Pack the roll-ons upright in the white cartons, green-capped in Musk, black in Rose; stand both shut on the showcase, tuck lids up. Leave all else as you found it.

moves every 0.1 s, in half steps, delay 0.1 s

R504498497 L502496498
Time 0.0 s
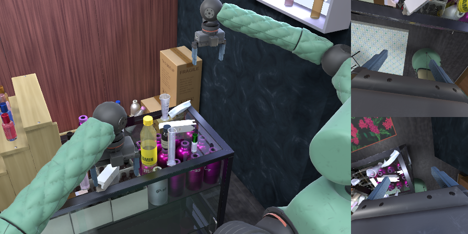C536 R537672584500600500593500538110e653645540 L462693436500600500593500538110e415666323

R504494499 L504494499
R502486500e486494500 L504486499e499484506
R502474498e486482500 L502474500e499472506
R504462497e486472502 L502462498e499462506
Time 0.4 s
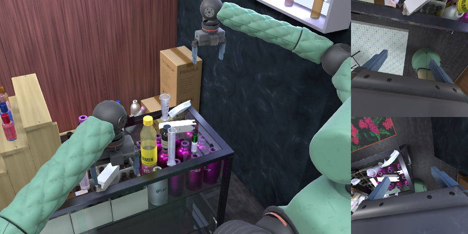C536 R537669584500600500593500538110e653643540 L462691436500600500593500538110e415664323

R504454497e486464502 L504454497e499452506
R502496500 L502498498
L502490500
hold
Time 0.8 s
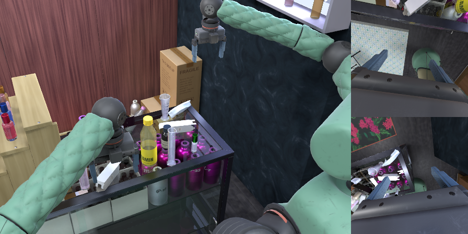C536 R537669584500600500593500538110e653642540 L462689436500600500593500538110e415663323

hold
hold
R499502496500500500460 L510492503503500493460
R495510491500500500460 L523486507506500487460
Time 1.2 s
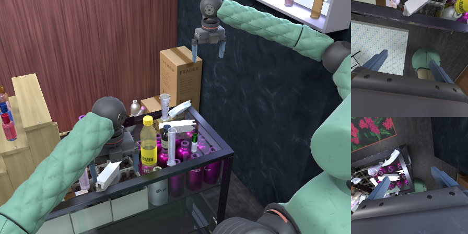C536 R537669584500600500593500538110e653642540 L462689437502600501593498538110e415663323

R485524482500500500460 L538476513511500476460
R478536475500500500460 L553468519515500464460
R469546470500500500471 L566460525518500453460
R467546468 L573456528521500449463
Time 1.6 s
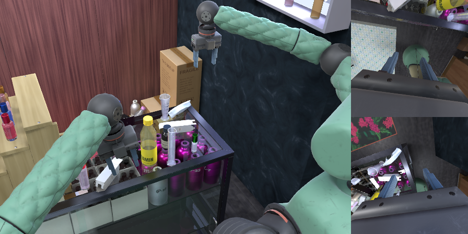C536 R532676580501600500593499538057e650646540 L472683441525596510589473536038e415664322

R469544468 L577452529523500446500
R474540471e470522502 L579448529524500444500
R483528480e476516501 L577446527522500442500
R492516487e482510501 L574446526522500444500
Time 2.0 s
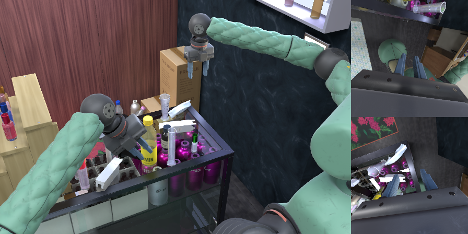C536 R526685574501600500593499538056e647649541 L487674447559577524571436529021e416667319

R497506492 L568448527521500449500
L558456522518500457500
L543466516514500468500
L527478508509500478500
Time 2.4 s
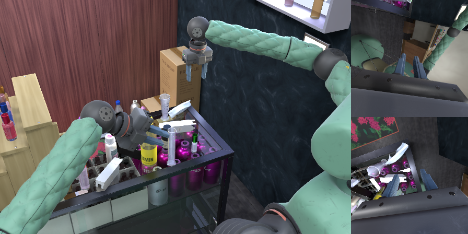C536 R526686573501600500593499538056e647650541 L499665452579552532548415520021e416668319

L515488504
L506494499501500496500
hold
hold
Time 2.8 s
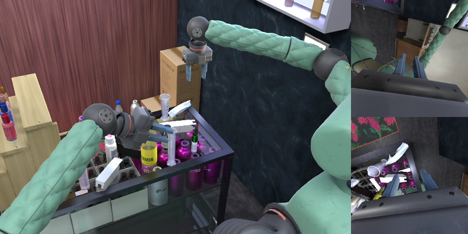C536 R526686573501600500593499538056e647650541 L500664452582547533543412518021e416669318

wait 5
R504494497 L506496497
R506494497 L508494497
hold
hold
hold
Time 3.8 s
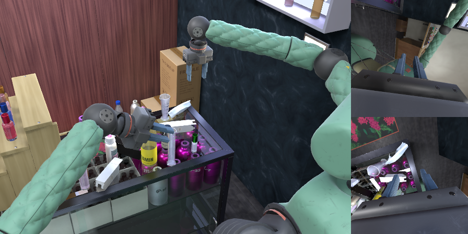C536 R526686573501600500593499538056e647650541 L501664452582547533543412518021e416668318

B498501501
B489504504
B475509509
B462513513
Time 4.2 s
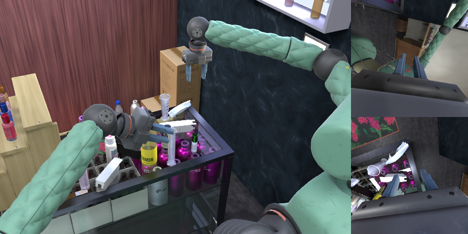C536 R525687570501600499592500538056e645649536 L500664449582547533543412519021e417669310

B452517517
B448518519
B449518518
B457515515
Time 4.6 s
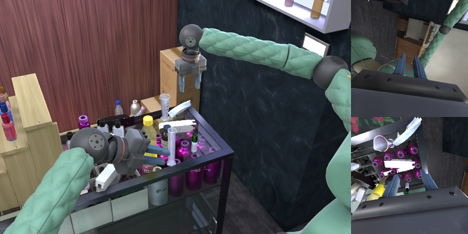C536 R516685543501600500590499543056e638649516 L498663420580547538542412520021e422669279

B471510511
L503500510 B486505506
hold
hold
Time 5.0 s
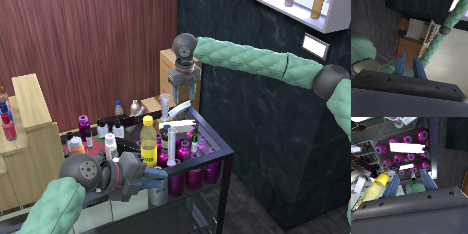C536 R512686531501600500589499545056e635650509 L497664408579547540542412521021e423667269

hold
hold
hold
hold
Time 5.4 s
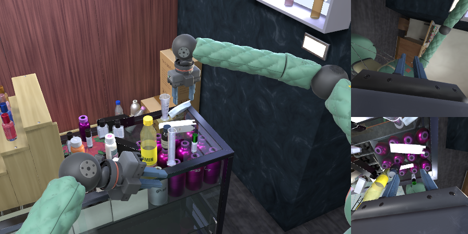C536 R512686531501600500589499545056e635649509 L497663408579547540542412521021e424669267

hold
hold
hold
hold
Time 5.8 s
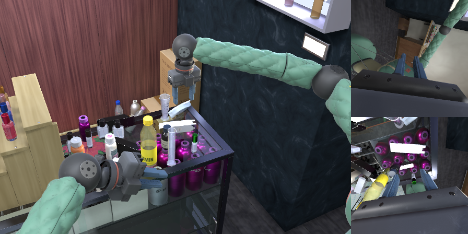C536 R512686531501600500589500545056e635650509 L497664408579547540542412522021e424668268

R504492497 L504494497
R504484499e486492500 L504484499e497482507
R502468500e486476500 L502468500e497464507
R502452500e486462498 L502452500e497450507
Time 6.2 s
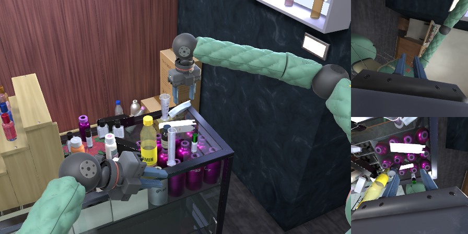C536 R512684531501600500589499545056e636646509 L497662408579547540542412522021e424665268

R504444497e486458498 L504444497e497448508
R504446497e486460498 L504444497e497450508
R502448500e484460498 L504448499e497450508
R502456500e486464498 L502456500e497452507
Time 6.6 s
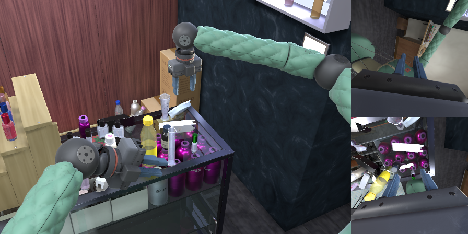C536 R512673531501600500589499545056e635637509 L497651408579547540542412522021e424656268

R502454500e486462498 L502454500e497452507
R504458497e486466500 L504458497e499454506
R504456497e486464500 L504456497e499452506
R504464499e488468500 L504464499e499454504
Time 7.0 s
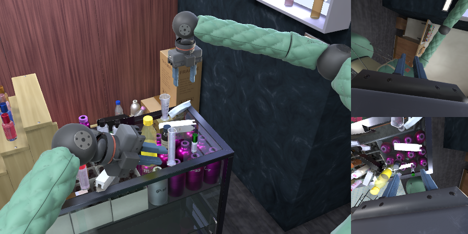C536 R512664531501600500589499545056e636628509 L497642408579547540542412522021e424647268

R502478500e486480500 L504478499e499468504
hold
hold
L502496500
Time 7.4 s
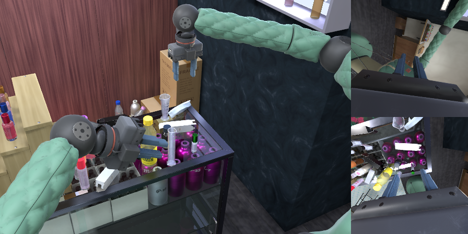C536 R512661531501600500589500545056e636625509 L497639408579547540542412522021e424643268

hold
hold
R504502499500496500500
R502510502500488500500
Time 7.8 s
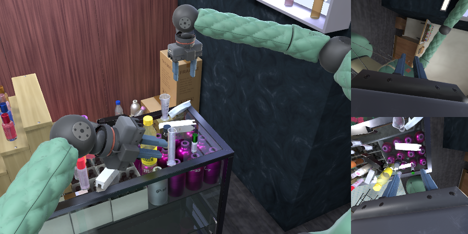C536 R512661531501600500589499546056e636625509 L497639408579547540542412521021e424643268

R499528508500476500500
R494544513500462500500
R492564515500448500500
R490576518500434502500e476544501
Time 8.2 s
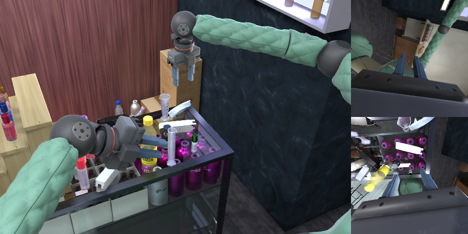C536 R511670533501600500574499567056e634631509 L497639408579547540542412522021e424643268

R489586522500428502500
R489584522500428502500
R489586522500428500500
R489584522500428500500e467548497
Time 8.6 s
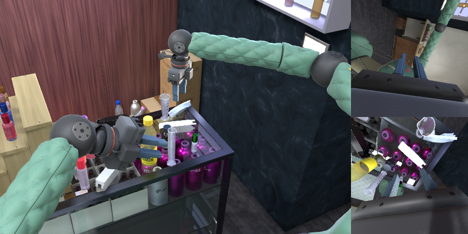C536 R508689538500600500531500595056e631640510 L497639408579547540542412522021e424644268

R489580520500432502500e469542494 Le497494507
R492568517502442502500
R496554513502456500500
R495526507500470502500
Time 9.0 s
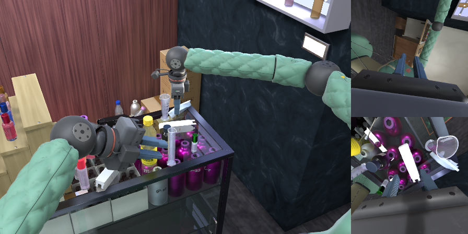C536 R505704542500600500488500599056e628647509 L497639408579547540542412522021e424644268

R501514504500484502500
hold
R502498500
hold
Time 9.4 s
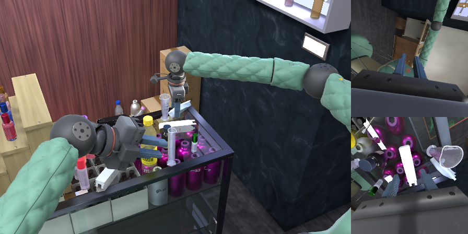C536 R505707543500600500481500598056e628649509 L497639408579547540542412521021e424644268

hold
hold
hold
R504504497
R504516497
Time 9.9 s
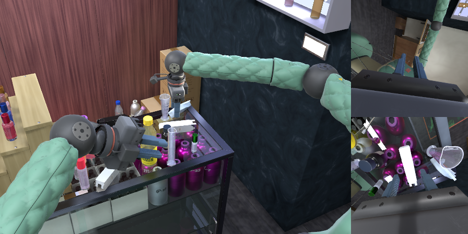C536 R505707543500600500481500598056e628649509 L497639408579547540542412522021e424643268

R504536497
R504552497500500498500
R501566496e477536493
R502566498e481534493
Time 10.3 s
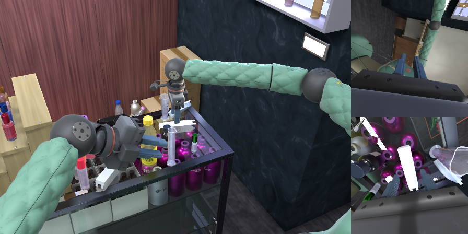C536 R505718542500600500481500598056e627654509 L497639408579547540542412522021e424644268

R504558497e483536492
R504542497e483528494
R502524498
R502512498
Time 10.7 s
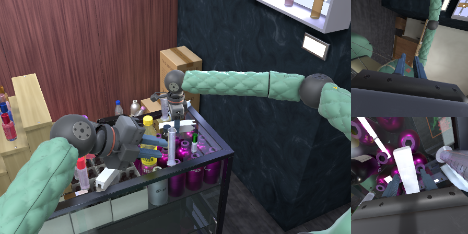C536 R505728542501600500481500598056e627659508 L497639408579547540542412522021e424644268

hold
R504500497500498500474
hold
hold
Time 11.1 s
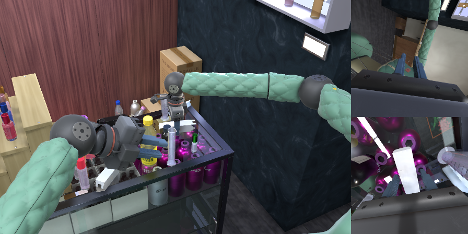C536 R505729542501600500481500598055e627659508 L497639408579547540542412521021e424644268

R502496500
hold
hold
R502496498500500502495
hold
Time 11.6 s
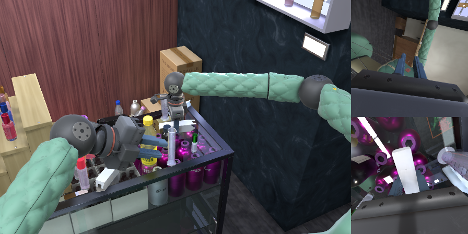C536 R505728542500600500481500598034e627659508 L497639408579547540542412522021e424644268

hold
R504486499
R502472500
R502448500500502500500
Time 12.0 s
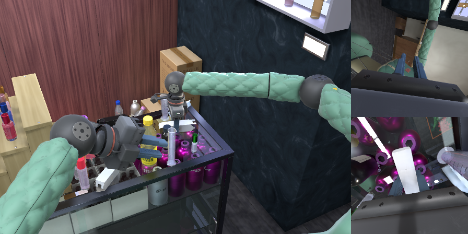C536 R505726542500600500481500598034e627658509 L497639408579547540542412522021e424644268

R502430498498504500500
R499420496497510505500e494474499
R497422494493518509500e494474501
R494438489486532514500
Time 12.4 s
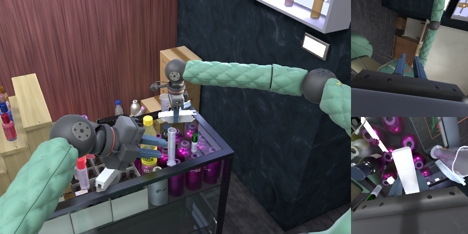C536 R504712541497600498488502599034e629652509 L497638408579547540542412521021e424643268

R490454485480544517500 L502498502
R487466482475552520500 L504496512503502506500
R487472480471556520500 L504500526504504512500
R487474480466560519500e516534500 L505502550507510519500
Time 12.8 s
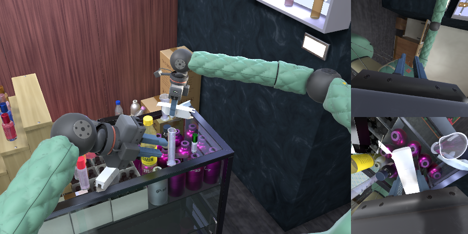C536 R501704538481597485523520595034e634656510 L497639411578549539545413520021e422641271

R487474480464556517500e514534498 L507502574510514527500
R487474480460556516500e514536498 L506504596513518535500
R487476480458554514500e512536498 L505506608514522540500e483392636
R487474478455552510500 L507508616514526542500e493390648
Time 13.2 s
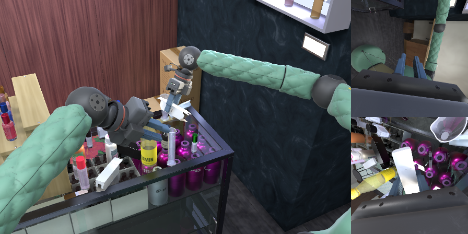C536 R498699534461587471554547570034e640661510 L497641429569563534566425506021e418622293

R485468478451550509500 L505504619514528542500e504394653
R487470480451548507500 L504504615512530541500e514408654
R489470479448546505500 L504504615510530541500e522420654
R489468479444542504500 L505504617510532541500e530430655
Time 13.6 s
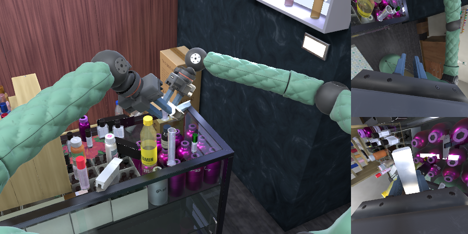C536 R495694530445572458569568527034e644668510 L498642454555579526584447484021e420601322

R489470479442540502500 L505504619508534541500e539436658
R487470482441536500500 L503504617505534538500e546446655
R489470481439534499500 L502502615503536538500e552458652
R489468479437530497500 L502502615501536536500e560466651
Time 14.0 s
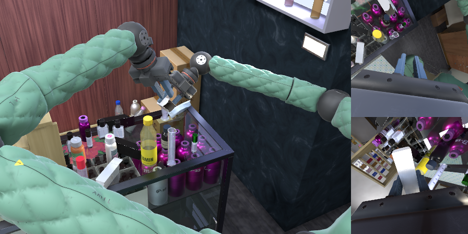C536 R492688526432552448570568476034e647675509 L498644480537591517587473459021e429589353

R489468481437526497500 L504502615499538535500e568474650
R489468481437524497500 L502500615497538535500e576480649
R491468481433522496500 L503502617497540535500e582490650
R492466483432516494500 L502504613494538531500e585500643
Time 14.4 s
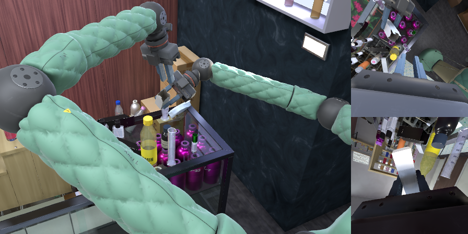C536 R489682522423528442564544437034e648683507 L498645504517598508577492436021e444583381

R492468483432512494500 L502510601492536527500e583512630
R492470483439508495500e475564477 L499516581493528523500e572518609
R494474485449506495500e467576470 L498522557496520517500e552524583
R494480487463502497500e466564473 L496520529499512510500
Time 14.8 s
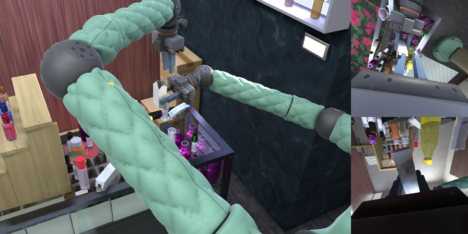C536 R488676520420506440560509421034e646694503 L498649522502600500562499422021e458583401

R497486490477500497500e471542480 L497516508501506504500
R497492494488500500500e478522489 L498508500
Re481510495 L500502498500500500500
hold
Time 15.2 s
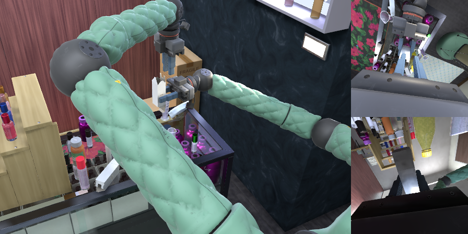C536 R487675519420500440560500420034e644699501 L498652524500600500560500420021e459585403

R502498498
hold
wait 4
R497496496 L497496496
hold
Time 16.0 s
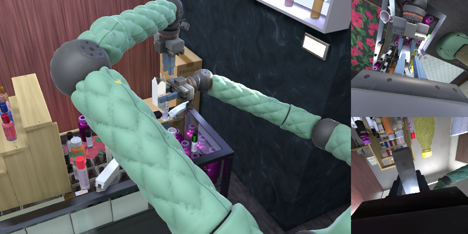C536 R487675519420500440560500420034e644699501 L498652524500600500560500420021e459585403

hold
hold
L499508496494500499500
L499520496489500495500
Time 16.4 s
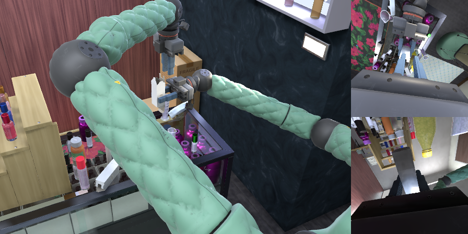C536 R487675519420500440560500420034e644699501 L497652524500600500560500420021e459585403

L500526498487500494500
L497524496489500492500
L490516489e501526520
R501496496 L479504483
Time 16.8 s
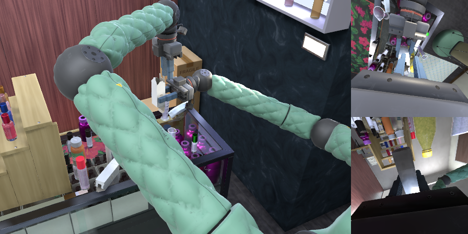C536 R487675519420500440560500420034e644699501 L497658523505599491560490420021e458590406

L477496477
L479498479
L484502486
L491506493
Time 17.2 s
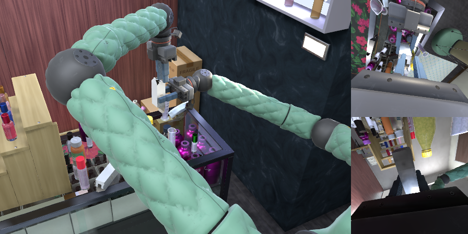C536 R487675518420500440560500420034e644699501 L492658520505599491560490420021e455590402

L496504499
L496500503500500500490
hold
hold
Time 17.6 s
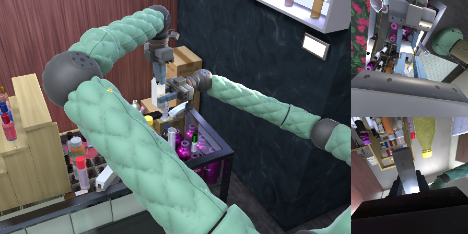C536 R487675519420500440560500420034e644699501 L491659520505599491560489420013e454591402

hold
hold
L500498500
L498496502
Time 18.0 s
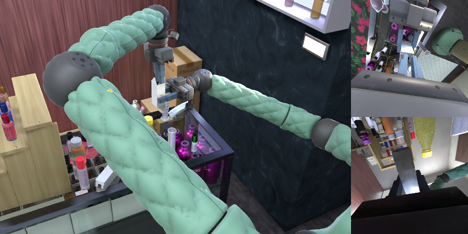C536 R487675519420500440560500420034e644699501 L491659520505599491560489420011e454591402

L500490500505500503500
L500482500509500507500e511494506
L498478500511500508500
L498478500511500508535
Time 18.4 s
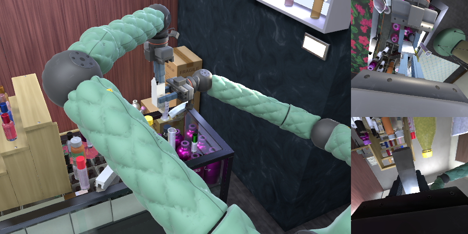C536 R487675519420500440560500420034e644699501 L490657521502600495560494420011e455588400

L498488500
hold
hold
hold
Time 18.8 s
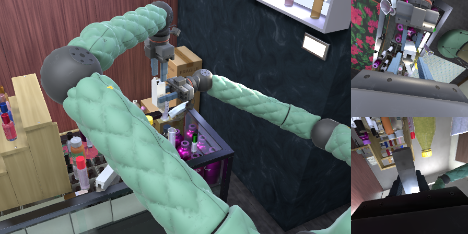C536 R487675519420500440560500420034e644699501 L490656521499600499560499420046e455587400

L502506498
L501516496
L502514498500500502500
L500506498500500502462
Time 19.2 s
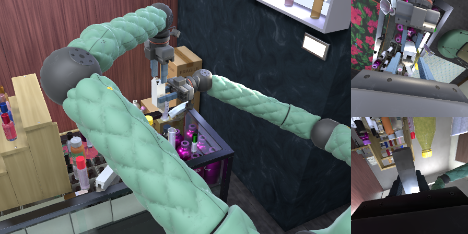C536 R487675519420500440560500420034e644699501 L490658521499600499560499420046e454588400

hold
hold
hold
hold
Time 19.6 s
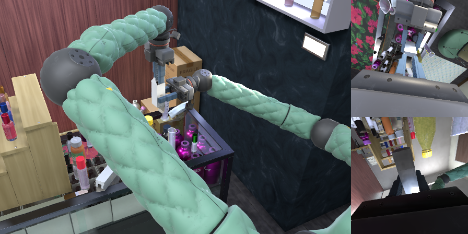C536 R487675519420500440560500420034e644699501 L490659521499600499560500420006e454588400

hold
hold
L502498498
hold
L502492498
